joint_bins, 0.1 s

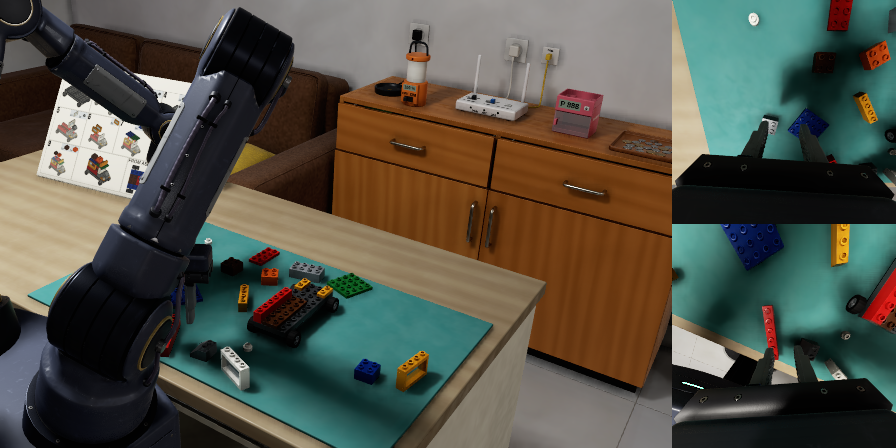R joints -15 36 20 126 -46 42 41, 315 -49 69, 0 0 -100, 54 -84 0, 28. L joints -20 39 -8 100 -20 48 24, 468 115 93, 0 -1 -100, -6 -100 1, 44. Torso joints 521. Base. Camera -393 -779 719, 77 47 -43, 54 -84 5

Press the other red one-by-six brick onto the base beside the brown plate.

124 132 127 125 127 128 131 64 135 126 127 129 128 127 119 101 128 128 128 128
